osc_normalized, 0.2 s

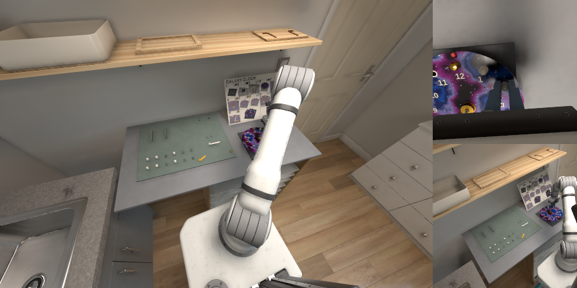R 499 -430 48, 1 -1 -100, -8 -100 0, 12. Base. Head -21 50. Camera -4 122 705, 60 -23 -76, -36 -93 0

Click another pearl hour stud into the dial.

[-0.003, 0.008, -0.001, 0.000, 0.000, 0.000, 0.99, 0.000, 0.000, 0.000, 0.000, 0.000]
